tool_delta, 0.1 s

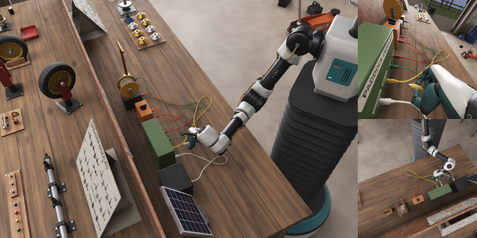R -20 1253 859, -34 94 -10, -5 8 100, 2, tips 18 34 106, 19 57 108, 7 45 64, -10 42 57, -22 42 52. Base. Camera 1313, -4 78 63, 100 5 0

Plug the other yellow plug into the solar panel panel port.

R500500500500500500498t501504498i501496499m500500500r500500499l501499500 B531549553
